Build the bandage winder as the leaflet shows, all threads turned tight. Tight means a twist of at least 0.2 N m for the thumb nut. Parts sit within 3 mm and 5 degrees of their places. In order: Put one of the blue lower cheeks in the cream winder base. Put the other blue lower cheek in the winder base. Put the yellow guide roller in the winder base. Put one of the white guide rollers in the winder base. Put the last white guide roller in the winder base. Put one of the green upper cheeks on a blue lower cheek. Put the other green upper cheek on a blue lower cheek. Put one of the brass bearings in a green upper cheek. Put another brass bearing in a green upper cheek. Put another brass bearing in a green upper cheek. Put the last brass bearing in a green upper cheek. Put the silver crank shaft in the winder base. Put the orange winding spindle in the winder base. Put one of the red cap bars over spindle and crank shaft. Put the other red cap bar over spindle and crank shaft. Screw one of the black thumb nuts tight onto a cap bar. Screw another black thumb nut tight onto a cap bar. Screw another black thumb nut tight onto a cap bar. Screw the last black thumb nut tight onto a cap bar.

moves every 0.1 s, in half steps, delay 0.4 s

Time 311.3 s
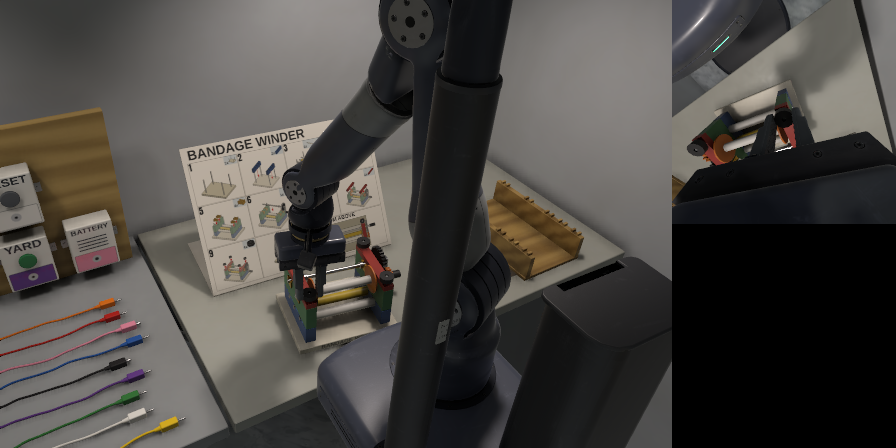C536 R496681448500600501400500494024e530550423

R504500502500622500500
R504500502500620500500
R504500502500622500500
R504500502500622500500
R504500502500622500500
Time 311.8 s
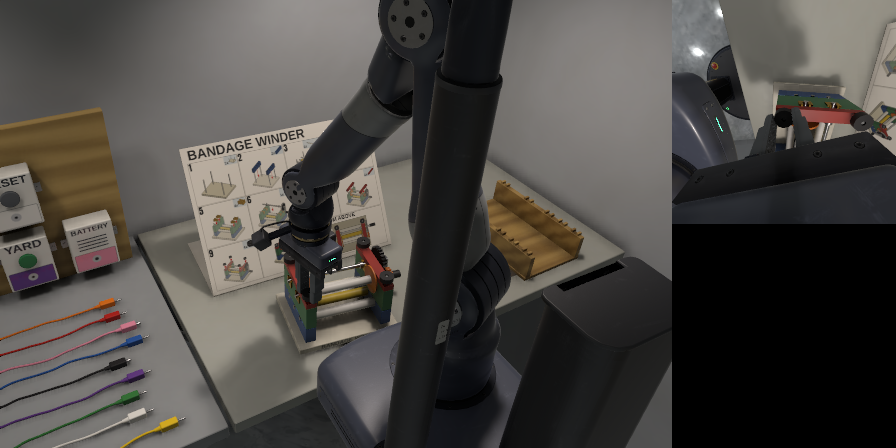C536 R496681448500600500441500581024e530550423

R504500502500622500500
R504500502500620500500
R504500502500622500500
R504500502500620500500
R504500502500620500500
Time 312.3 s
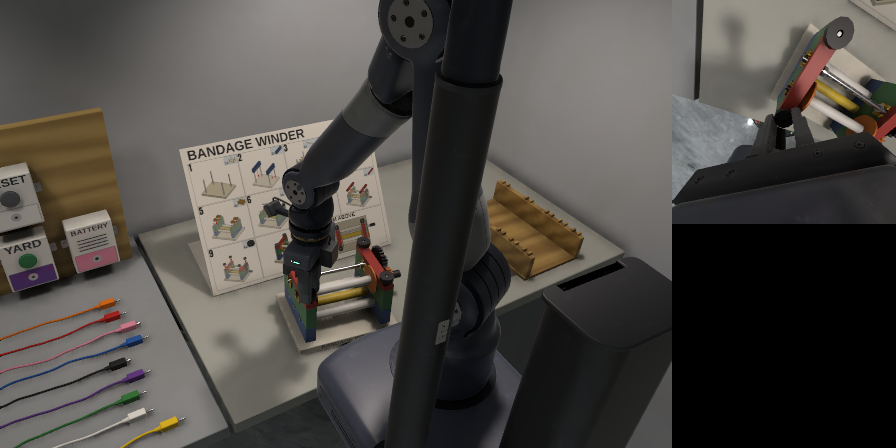C536 R496681448500600500556500583024e530550423

R504500502500622500500
R504500502500622500500
R504500502500620500500
R504500502500622500500
R504500502500620500500
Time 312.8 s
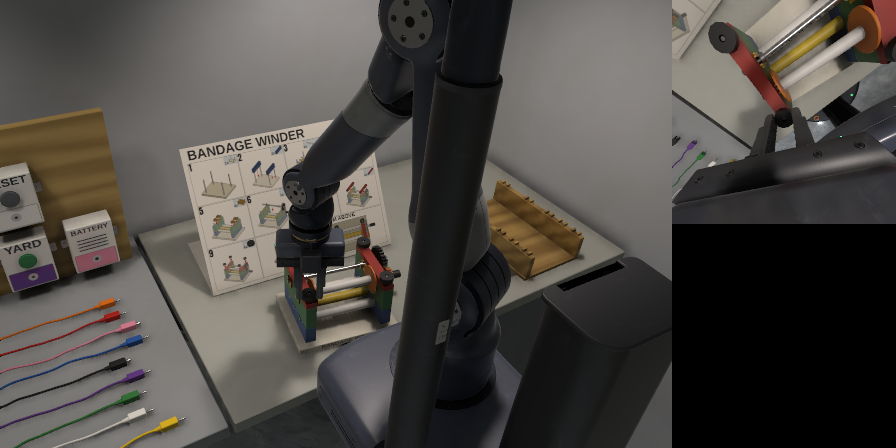C536 R496681448499600500599501485024e530550423

R504500502500620500500
R504500502500622500500
R504500502500620500500
R504500502500614500500
R504500502500572500500
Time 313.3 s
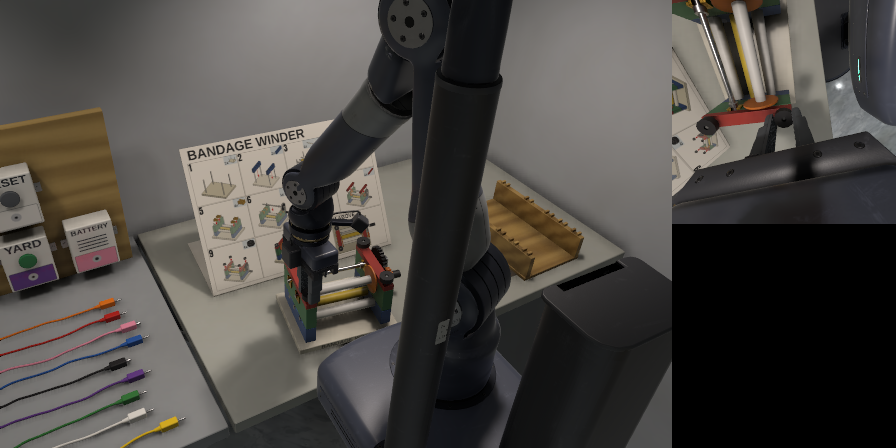C536 R496681448500600500531501405024e530550423

R504500502500528500500
hold
hold
R504498502500452500510
R504498502500402500507
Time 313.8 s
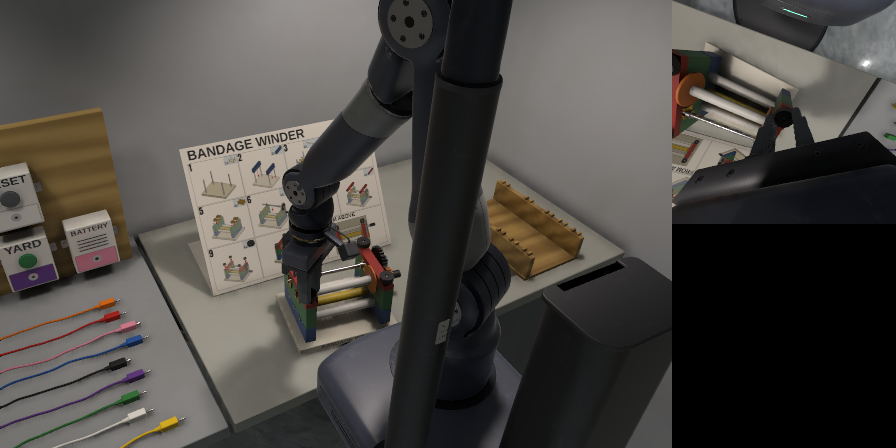C536 R496681448499600500457500410024e530550423

R504498502500382500500
R502498501500382500500
R500498500500380500500
R501500498500380500500
R503500499500382500500
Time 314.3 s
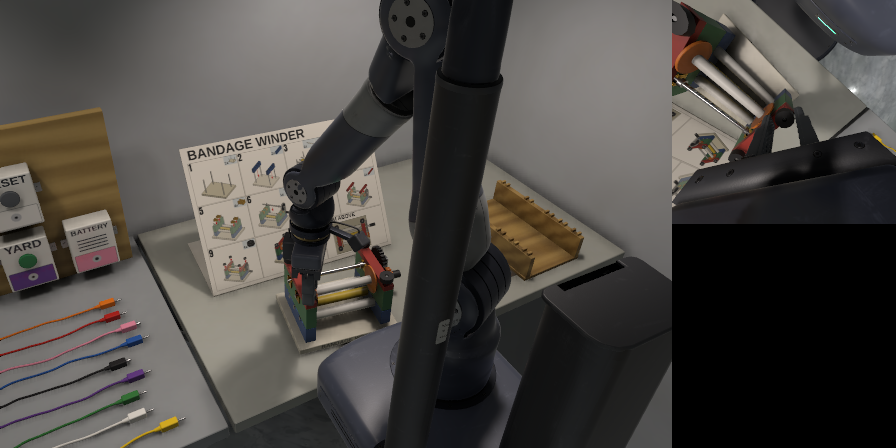C536 R496681448500600500513500401031e531550423

R502500501500382500500
R502498501500382500500
R502498501500382500500
R502500501500382500500
R500500500500382500500
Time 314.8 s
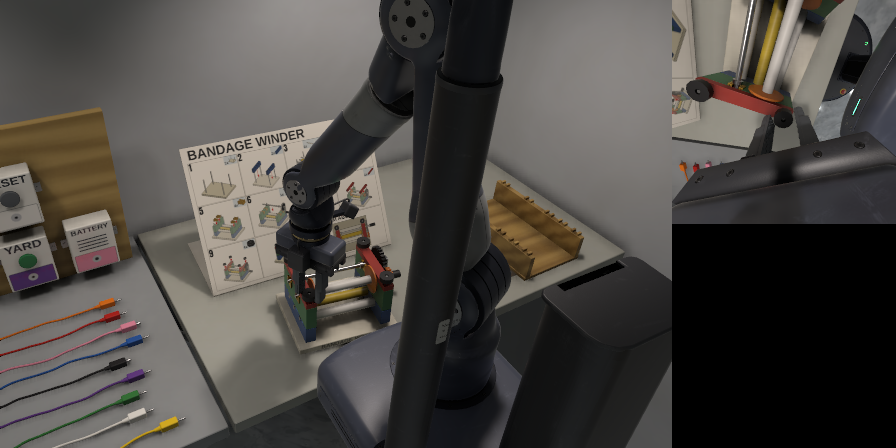C536 R496681448500600501591500458031e531550423

R500500500500382500500
R502500501500380500500
R502500501500380500500
R503498499500380500500
R502498501500380500500
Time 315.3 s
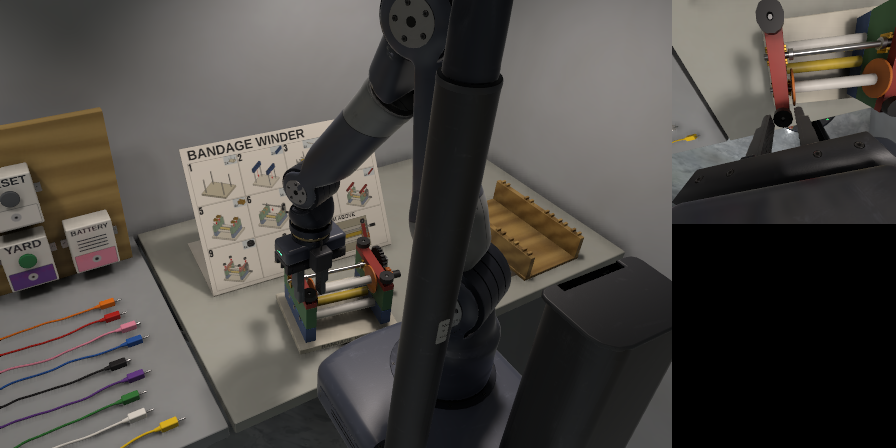C536 R496681448500600501571500571031e531550423

R502500501500380500500
R500500500500382500500
R500500500500380500500
R502500501500382500500
R502500501500382500500
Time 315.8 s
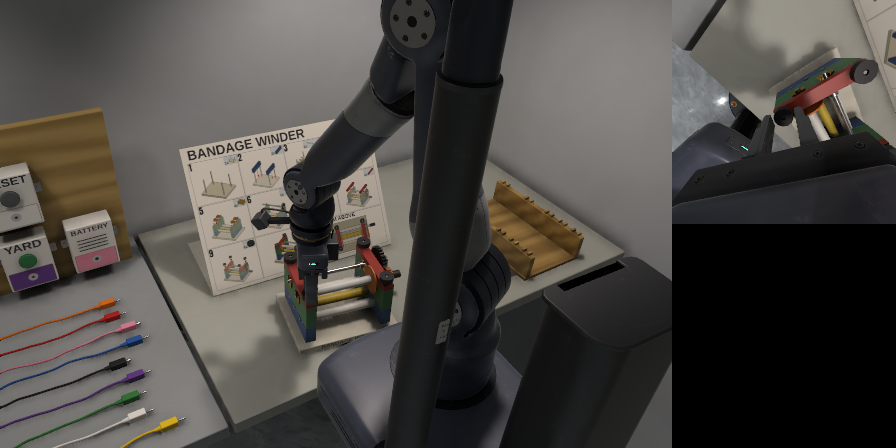C536 R496681448500600501467499594031e531550423

R503498499500380500500
R502498501500382500500
R502500501500382500500
R500500500500396500490
R501500498500480500500
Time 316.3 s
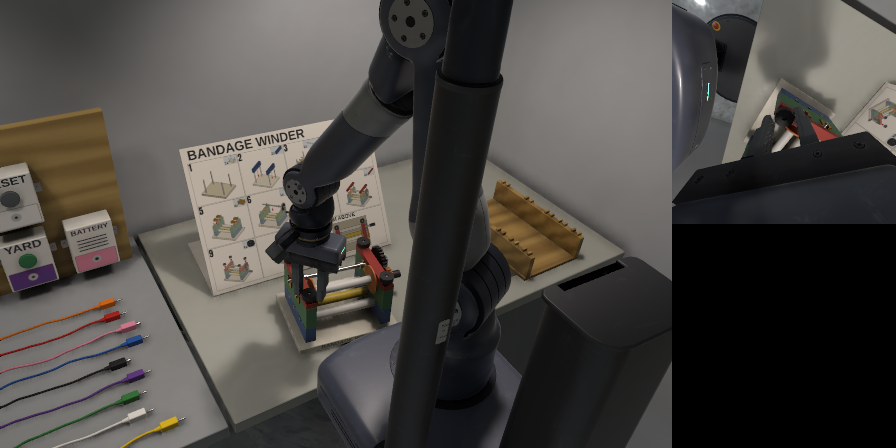C536 R496681448500600500403500523031e531550423

R502500501500568500500
R504500502500612500500
R504500502500622500500
R504500502500622500496
R504500502500620500500
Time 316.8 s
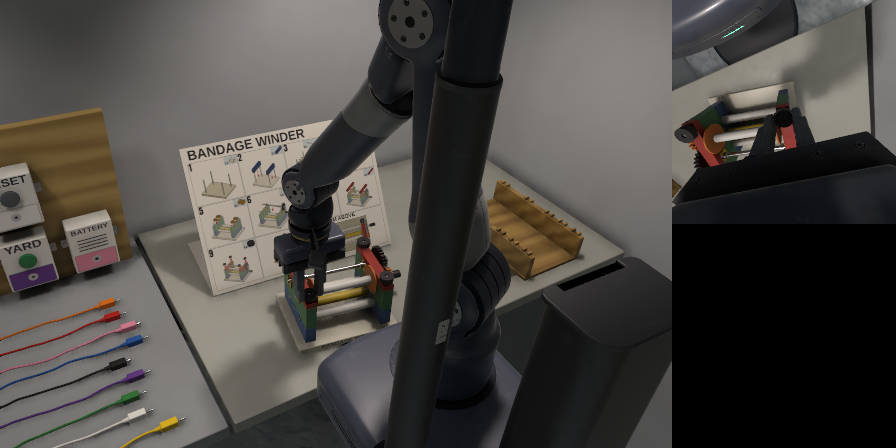C536 R496681448500600500404500471025e530550423

R504500502500620500500
R504500502500620500500
R504500502500622500500
R504500502501622498500
R504500502500620500500
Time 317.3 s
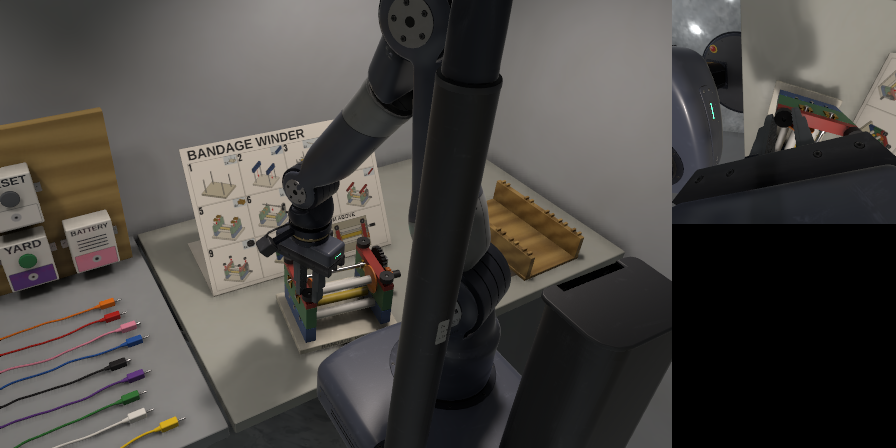C536 R496681448499600500432499574024e531550423

R504500502500620500500
R504500502500620500500
R504500502500622500500
R504500500500620500500
R504500500500620500500
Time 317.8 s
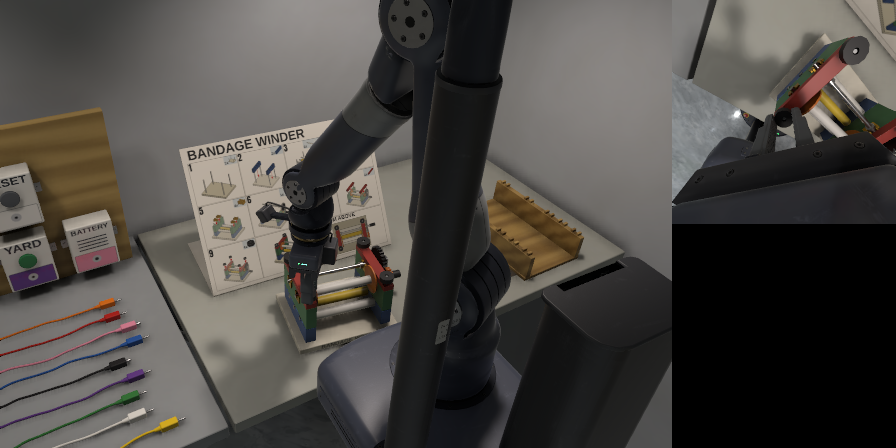C536 R496681448499600501536500593024e530550423

R504500500500622500500
R504500500500620500500
R504500502500620500500
R504500502500622500500
R504500502500622500500
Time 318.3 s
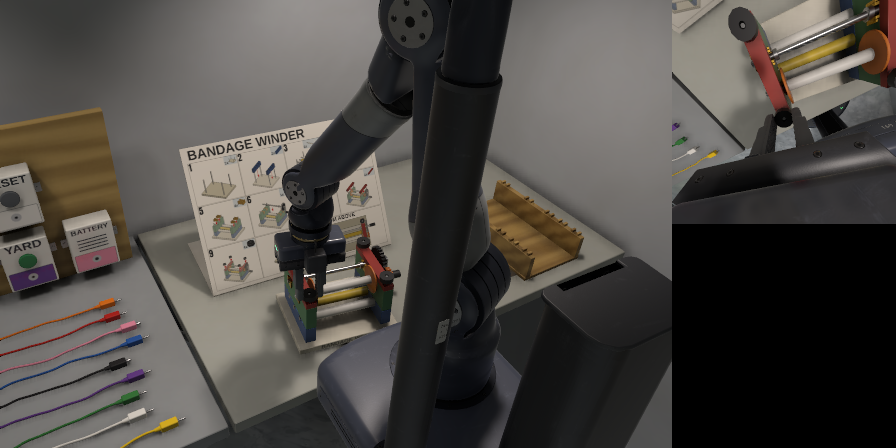C536 R496681448500600501598500519024e530550423

R504500502500622500500
R504500502500620500500
R504500502500622500500
R504500502500622500500
R504500502500612500500
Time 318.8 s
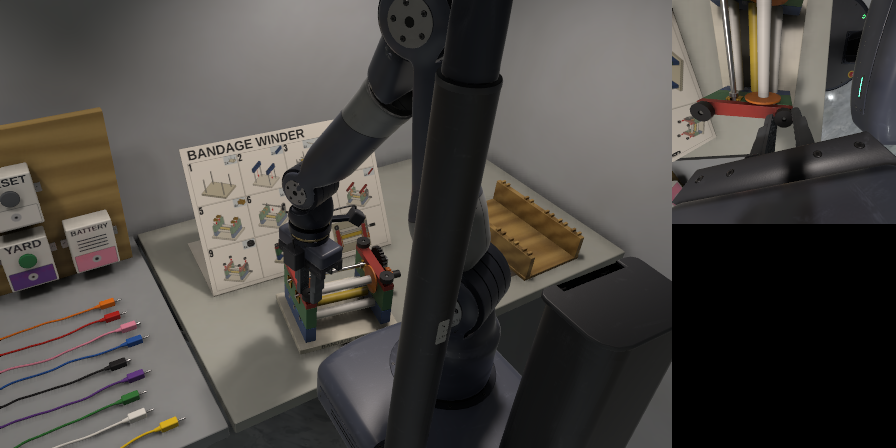C536 R496681448500600501560501420024e530550423

R504500502500570500500
R504500502500528500500
hold
hold
R504498502500454500510
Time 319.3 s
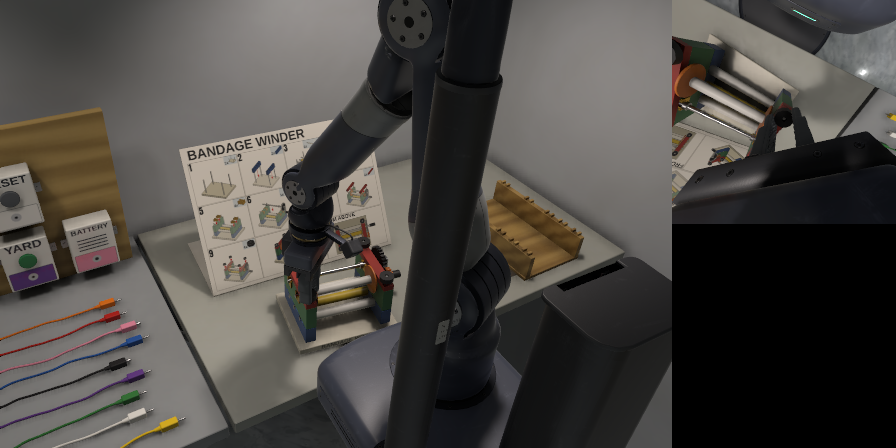C536 R496681448500600500459500409024e530550423

R504498502500408500507
R502498501500390500500
R502498501500390500500
R502500501500388500500
R502500501500390500500
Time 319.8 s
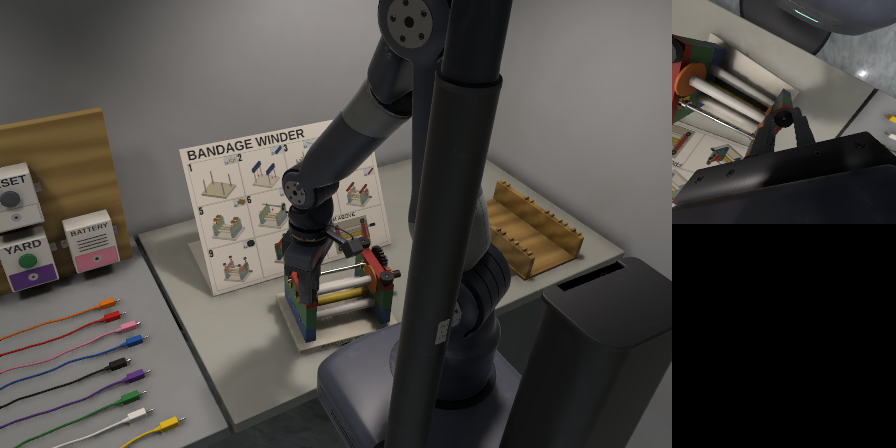C536 R496681448500600500479500402030e530550423

R500500500500388500500
R500498500500386500500
R503498499500388500500
R503500499500390500500
R502500501498388499500
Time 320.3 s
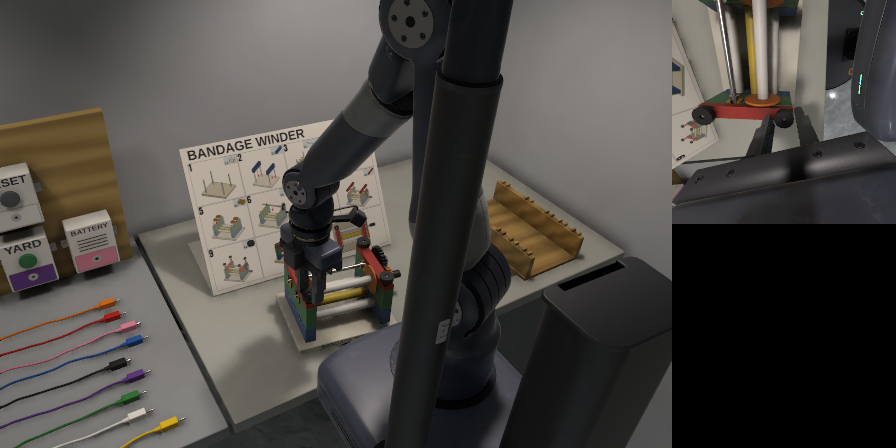C536 R496681448500600501573500432031e530550423

R500500500498388499500
R500500500500388500500
R502500501500388500500
R502498501500388500500
R502498501500390500500
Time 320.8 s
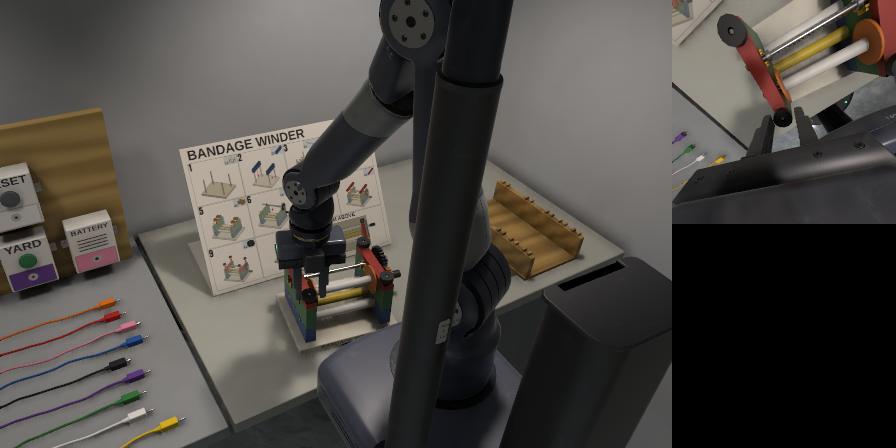C536 R496681448500600501595500530031e531550423

R502500501500388500500
R502500501500388500500
R500500500500388500500
R501500498500390500500
R502500501500390500500
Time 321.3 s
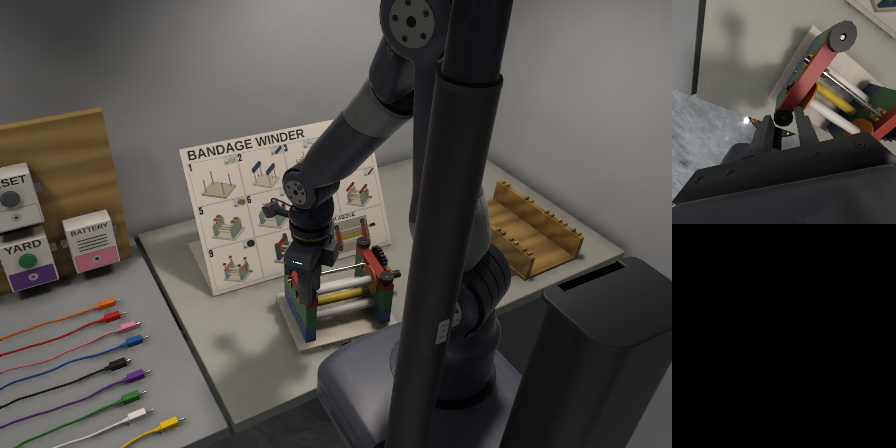C536 R496681448500600501511499599031e531550423

R502498501500388500500
R502498501500386500500
R502500501500404500485
R502500501500482500500
R500500500500568500500
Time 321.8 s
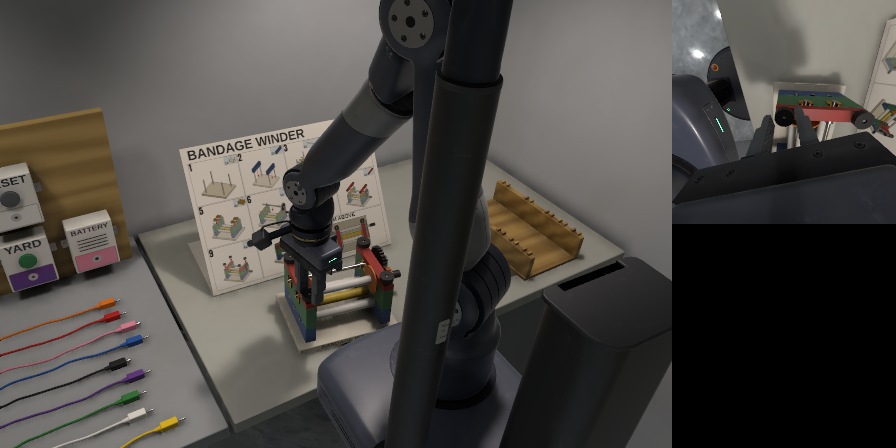C536 R496681448500600501419499559031e531550423

R503500499500606500500
R503500499500612500500
R503500499500614500500
R503498499500614500500
R502498501500614500500
